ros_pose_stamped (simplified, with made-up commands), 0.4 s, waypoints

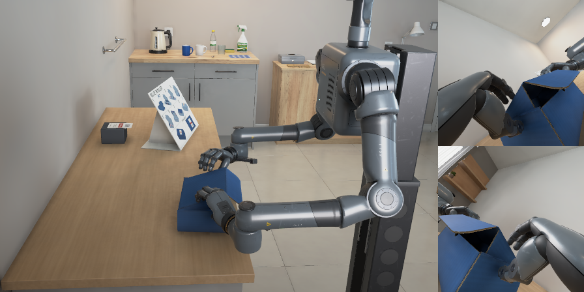R 486 -92 893, 42 73 -54, 36 41 84, 44, tips 17 16 124, 26 77 125, 6 77 125, -15 78 121. L 485 168 894, 39 -74 -54, -35 43 -83, 44, tips 17 -16 124, 26 -77 125, 6 -77 125, -15 -78 121. Base. Camera 482 1375 1519, -1 -94 -34, -100 0 3
right_pose: {position: {x: 0.4855, y: -0.0922, z: 0.8928}, orientation: {x: 0.273, y: 0.833, z: 0.472, w: 0.098}}
right_gripper: {position: 0.0441}
right_thumb: {thumb_x: 0.0171, thumb_y: 0.0162, thumb_z: 0.1239}
right_index: {index_x: 0.0262, index_y: 0.0766, index_z: 0.1246}
right_middle: {middle_x: 0.0056, middle_y: 0.0771, middle_z: 0.1245}
right_ring: {ring_x: -0.0153, ring_y: 0.0779, ring_z: 0.1213}
left_pose: {position: {x: 0.4847, y: 0.1676, z: 0.8940}, orientation: {x: -0.257, y: 0.840, z: -0.469, w: 0.088}}
left_gripper: {position: 0.0443}
left_thumb: {thumb_x: 0.0167, thumb_y: -0.0163, thumb_z: 0.1236}
left_index: {index_x: 0.0262, index_y: -0.0767, index_z: 0.1250}
left_middle: {middle_x: 0.0056, middle_y: -0.0773, middle_z: 0.1247}
left_ring: {ring_x: -0.0153, ring_y: -0.0777, ring_z: 0.1210}
base: {forward: 0.0000, left: 0.0000, turn_left: 0.000}

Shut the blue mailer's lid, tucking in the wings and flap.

right_pose: {position: {x: 0.4885, y: -0.1007, z: 0.9294}, orientation: {x: 0.305, y: 0.838, z: 0.450, w: 0.042}}
right_gripper: {position: 0.0568}
right_thumb: {thumb_x: 0.0171, thumb_y: 0.0103, thumb_z: 0.1239}
right_index: {index_x: 0.0273, index_y: 0.0837, index_z: 0.1246}
right_middle: {middle_x: 0.0056, middle_y: 0.0838, middle_z: 0.1245}
right_ring: {ring_x: -0.0163, ring_y: 0.0838, ring_z: 0.1213}
left_pose: {position: {x: 0.4906, y: 0.1843, z: 0.9208}, orientation: {x: -0.293, y: 0.842, z: -0.453, w: 0.030}}
left_gripper: {position: 0.0429}
left_thumb: {thumb_x: 0.0170, thumb_y: -0.0158, thumb_z: 0.1235}
left_index: {index_x: 0.0264, index_y: -0.0747, index_z: 0.1247}
left_middle: {middle_x: 0.0056, middle_y: -0.0776, middle_z: 0.1245}
left_ring: {ring_x: -0.0158, ring_y: -0.0775, ring_z: 0.1210}
